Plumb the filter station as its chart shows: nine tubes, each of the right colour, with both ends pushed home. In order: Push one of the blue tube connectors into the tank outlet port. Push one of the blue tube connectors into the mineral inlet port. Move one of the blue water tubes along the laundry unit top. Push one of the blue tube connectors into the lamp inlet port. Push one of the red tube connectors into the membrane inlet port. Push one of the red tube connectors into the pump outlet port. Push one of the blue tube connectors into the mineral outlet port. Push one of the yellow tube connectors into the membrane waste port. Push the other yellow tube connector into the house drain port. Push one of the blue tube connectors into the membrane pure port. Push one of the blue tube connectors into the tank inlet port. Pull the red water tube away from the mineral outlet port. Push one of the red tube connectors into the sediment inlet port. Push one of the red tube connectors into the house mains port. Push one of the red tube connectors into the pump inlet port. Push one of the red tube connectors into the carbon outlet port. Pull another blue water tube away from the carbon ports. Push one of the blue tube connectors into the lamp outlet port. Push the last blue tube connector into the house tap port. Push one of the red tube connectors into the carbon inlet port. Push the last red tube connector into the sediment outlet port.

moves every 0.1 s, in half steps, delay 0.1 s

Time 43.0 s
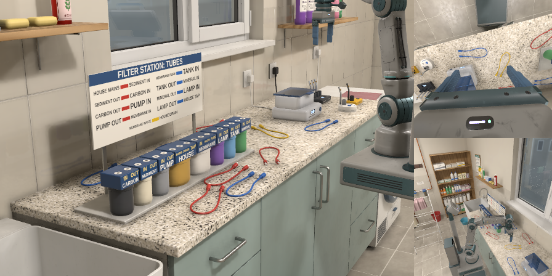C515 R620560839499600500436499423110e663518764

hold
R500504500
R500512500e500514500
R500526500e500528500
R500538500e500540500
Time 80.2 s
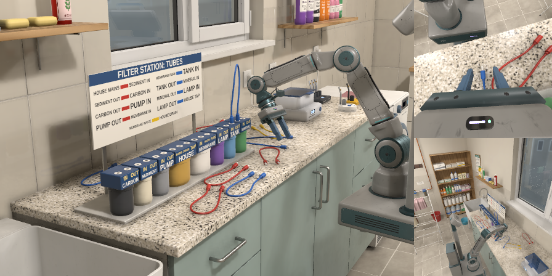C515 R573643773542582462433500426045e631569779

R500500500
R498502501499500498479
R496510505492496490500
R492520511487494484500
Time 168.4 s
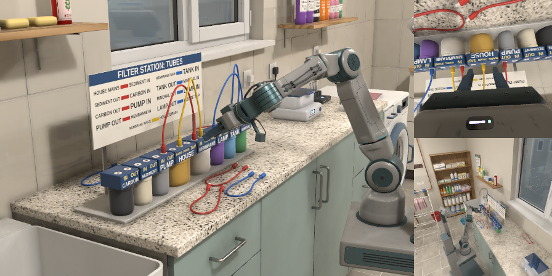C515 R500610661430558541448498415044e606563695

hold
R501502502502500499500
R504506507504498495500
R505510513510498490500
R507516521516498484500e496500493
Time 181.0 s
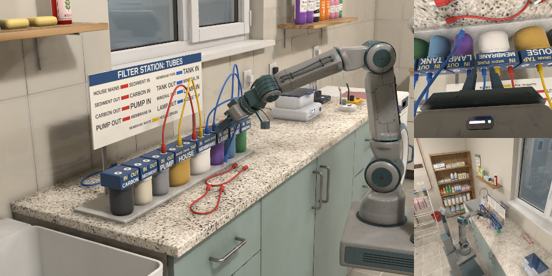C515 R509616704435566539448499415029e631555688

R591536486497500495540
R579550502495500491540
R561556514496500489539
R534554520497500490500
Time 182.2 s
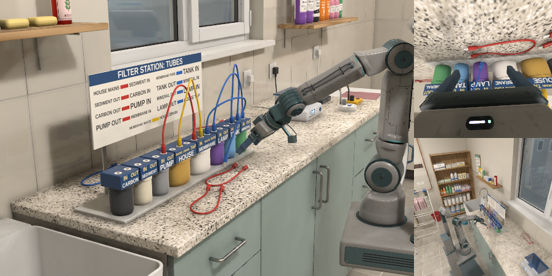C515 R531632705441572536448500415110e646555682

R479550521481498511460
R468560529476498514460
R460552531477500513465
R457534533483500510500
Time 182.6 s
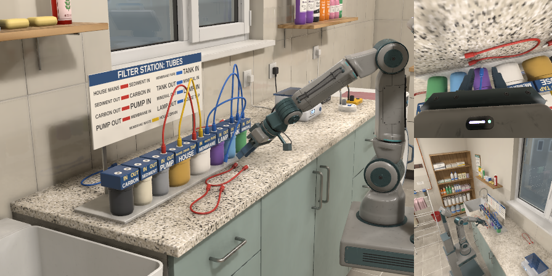C515 R526642709435572526449484416033e641555685

R458518531488498507500
R465506527
R470500519
R477496515
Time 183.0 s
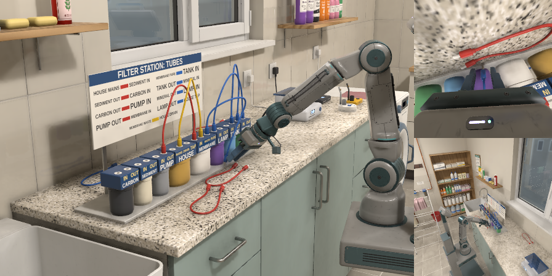C515 R518645715432571521450476417033e631556691

R482496512
hold
R497500502
hold
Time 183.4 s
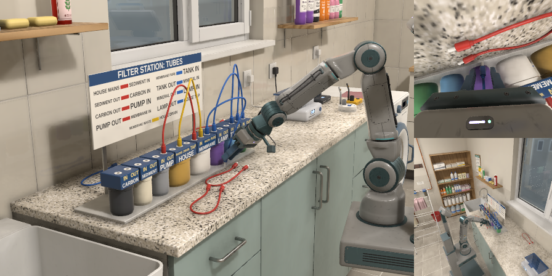C515 R514645717432571521450477417033e627556694

R500500500500500500466
hold
hold
hold
hold
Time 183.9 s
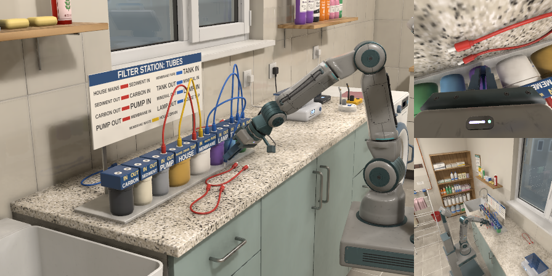C515 R514645717432571521450477417012e627556694

hold
R516474496
R530446492502502499500
R536418498503502494500
R528408509505500488500
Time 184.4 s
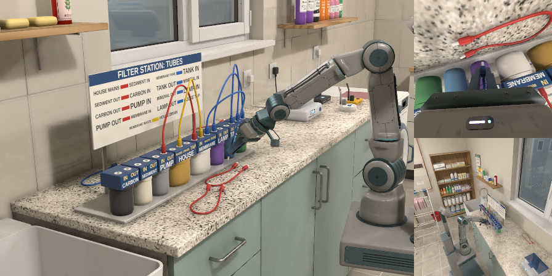C515 R519637716433571522449478417012e633555691

R522400522506498485500
R520400535507498484500
R511408553510498481500
R503422567512500480500
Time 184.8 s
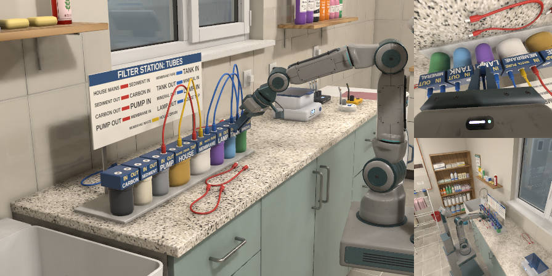C515 R523617721441577524449487415012e641555685

R484454571510500481500
R470486565509500483500
R462508551
R466510533503500498500
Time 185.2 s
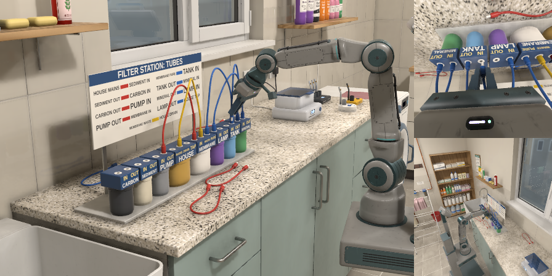C515 R519609735451582529448499414012e633555691

R481506515
R493502504
hold
hold
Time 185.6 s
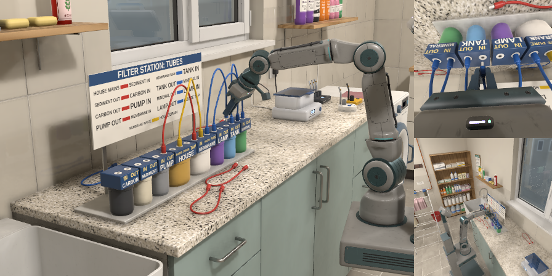C515 R516610738451582530448500414012e628556696

hold
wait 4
R497510499
R497518499497500499500
R497520499
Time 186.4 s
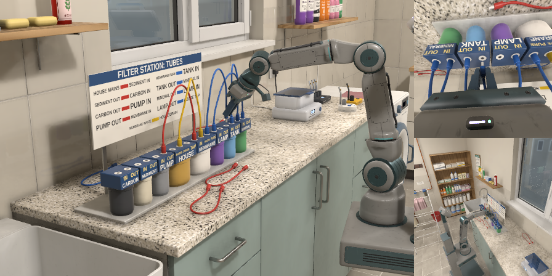C515 R516612738451582530448500414012e628556696

R498514501
R500514500
R500516500
R502522499
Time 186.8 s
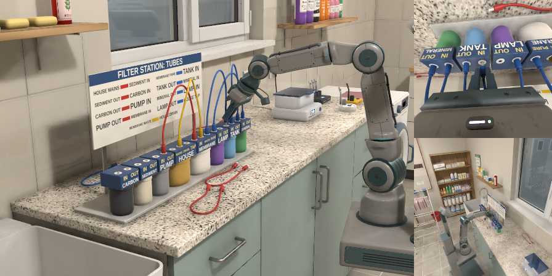C515 R515615738451582529448499414012e627556696

R499526498
R499524498
R499526498
R497522499
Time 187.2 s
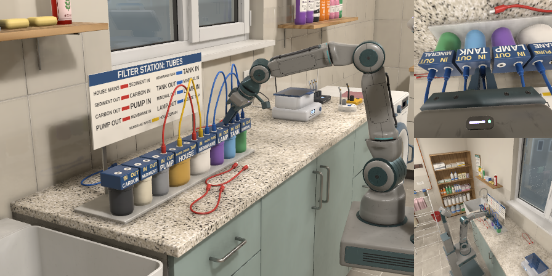C515 R516617738450582530448500415012e628556696

R499518498498500497500
R500508500
R500500500
R500498500
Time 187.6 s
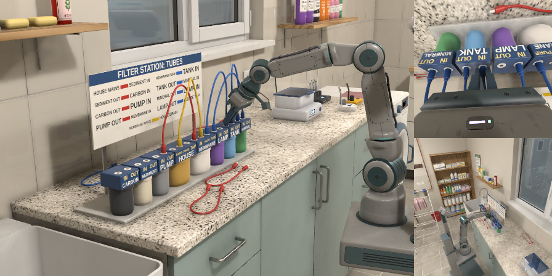C515 R515618738451582530448500415012e628556696

hold
R499498498
hold
R499498498500500500517
hold
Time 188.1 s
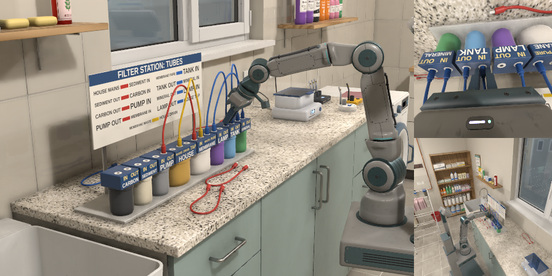C515 R515618738452583529448500415012e627557696

R500500500
hold
hold
hold
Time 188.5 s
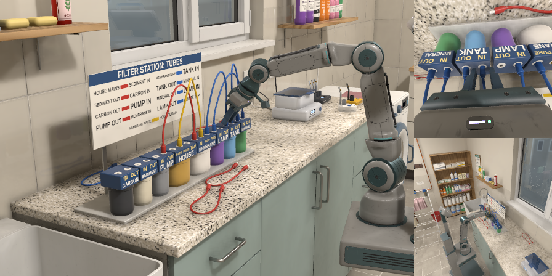C515 R515618738452582529448500415029e627556696

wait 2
R538494479
R579486461498502501510
R608474472493508504500
R609474506485516506500
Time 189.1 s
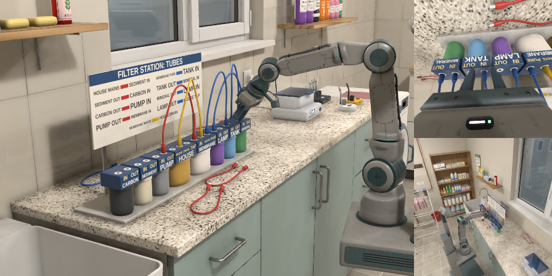C515 R526615733451582529447499415039e634555691

R598476544472528511500
R580474565463536516500
R560476579460540518500
R545480580458540519500
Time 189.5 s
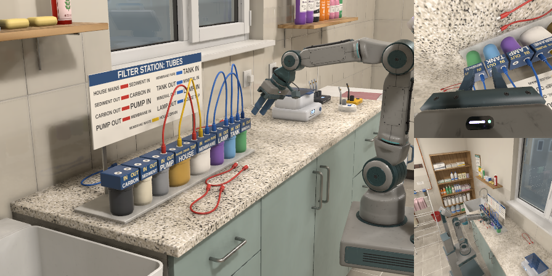C515 R543611740449583523434480427039e648555681

R530484577459542521500
R514486579461542520500
R502488577461540520500
R492490576461540520500
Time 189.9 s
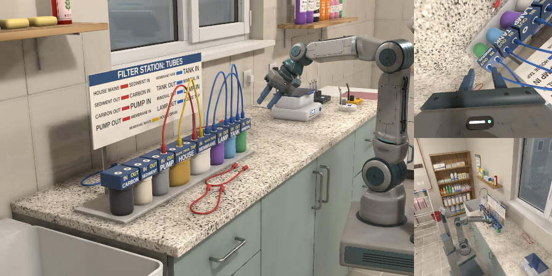C515 R550606759442580514422449465039e645555685

R484492573461540520500
R475492571461540520500
R473494570461542520500
R469494568461542520500
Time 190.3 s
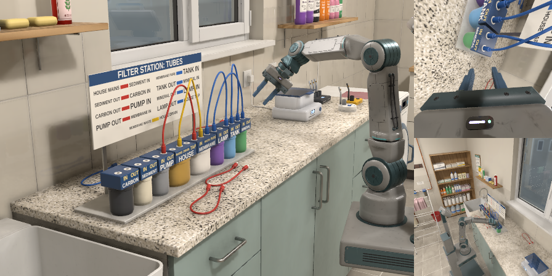C515 R547605772435575510424435500039e637555696

R467494564461540520500
R465496565461540520500
R463496564461542520500
R460496564461542520500
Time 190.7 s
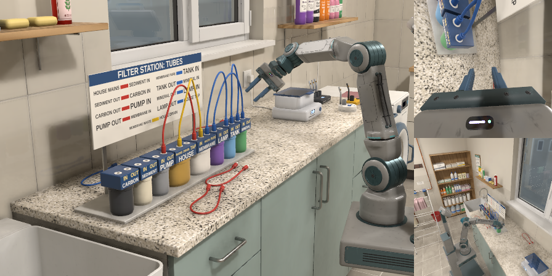C515 R539603788427568509443432546039e629558707

R455496564462540521500
R454496565462540521500
R454498565462542521500
R454500565461542520500
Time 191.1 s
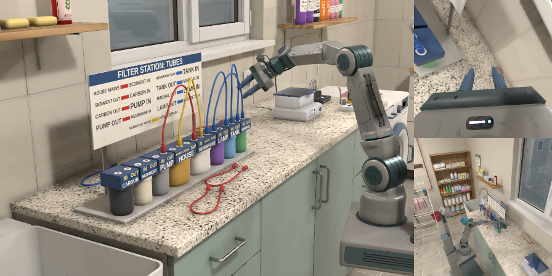C515 R530602802421560513470444578039e622562718

R451502568461542520500
R449504572461542520500
R446508576462542521500
R444512580462540521500
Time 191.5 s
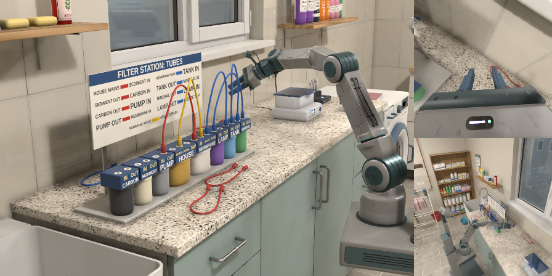C515 R519603817418554520503469595039e613569728

R439526587463540520500
R436542591464538518500
R444568580476528514500
R455592564489514509500
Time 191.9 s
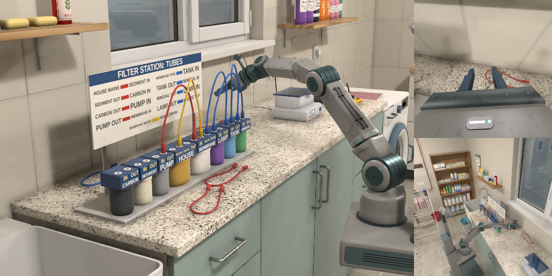C515 R508608832418550528529494595039e601583741

R474608540
R488614520
R497600504
R500580500
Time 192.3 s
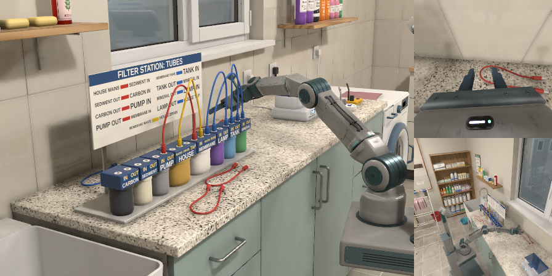C515 R501632842418548531535500594039e596595750

R500562500
R499546498
R502524499
hold
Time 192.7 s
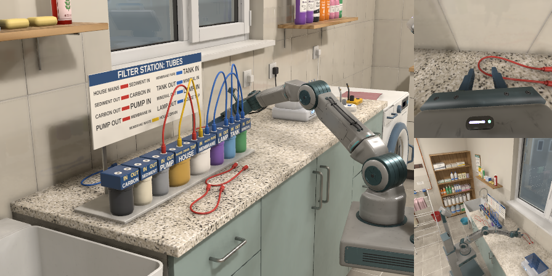C515 R501644842418548531535500594039e597597752

R500500500
hold
hold
hold
R487504501499500498488
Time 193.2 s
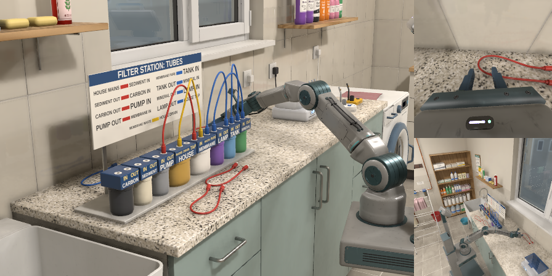C515 R501645842418548531535500594039e597598752

R471508502499498498500
R460512502500496500500
R463510503500494500500
R464510502500494500500
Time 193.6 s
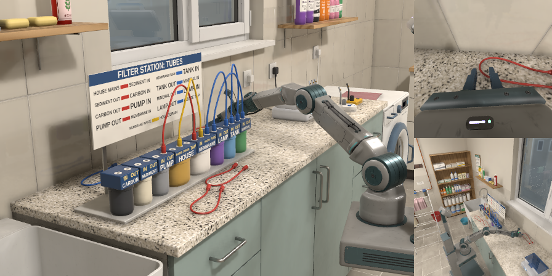C515 R497646842418549530534500594027e593602753

R466514501500496500500
R471520502500498500500
R479522503
R489522501
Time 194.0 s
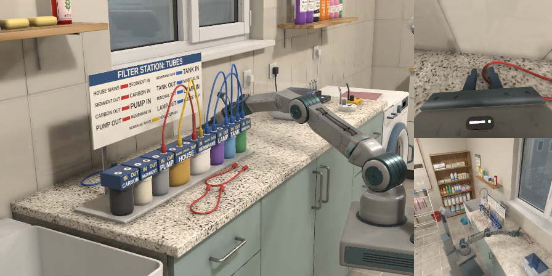C515 R489649843417549527531500595027e589611756

R495516498
R499510498
hold
hold
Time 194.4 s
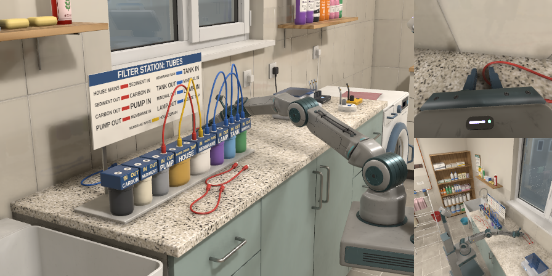C515 R488652843417549527531500595027e588614756

R500510500499500498473
hold
hold
hold
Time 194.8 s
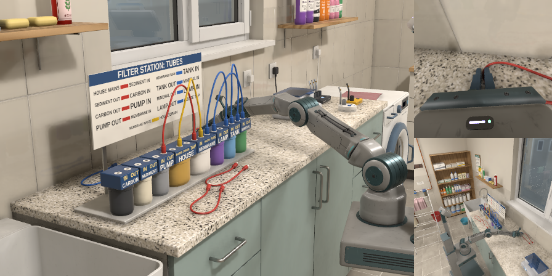C515 R488652842417549526530501595005e588614756

hold
R501510506
hold
R502510508
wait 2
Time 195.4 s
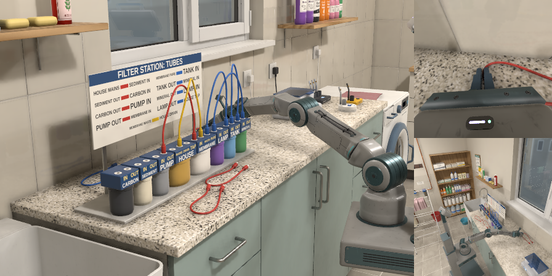C515 R488652842416549526530501595005e588614756

hold
R513488502
R528466501
R561456491
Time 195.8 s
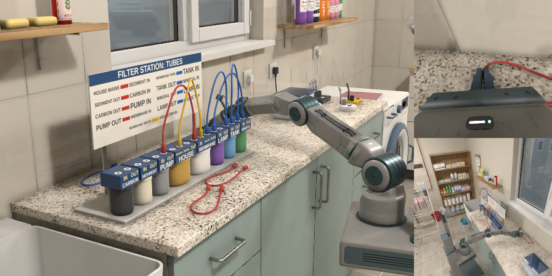C515 R489650843417549526531501595005e589613756

R589468483
R604482481
R607488479
R606492477499498498500
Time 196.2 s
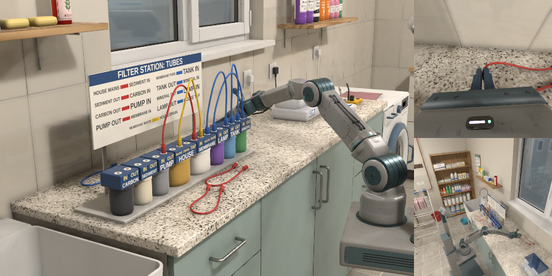C515 R508644840417549527531500595005e600595752

R606492477
R607496479
R607496479
R609496482
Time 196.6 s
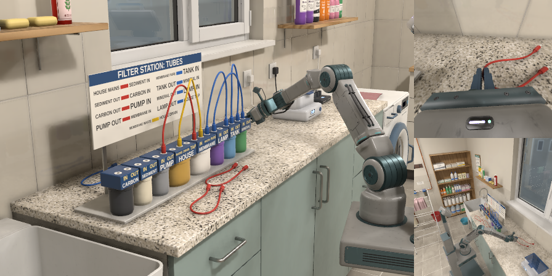C515 R530643835417549527531500595005e614582748

R608496481
R609496478
R608496472
R605496467
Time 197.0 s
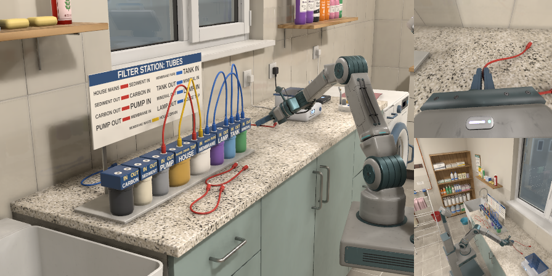C515 R553642831417549527531500595005e626574742

R601496460
R595498449
R586498436
R563498419
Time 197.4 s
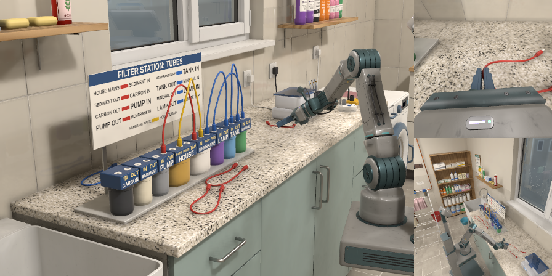C515 R574641821417549527531500595005e635567733

R537498406
R501500399
R473502398
R455504399
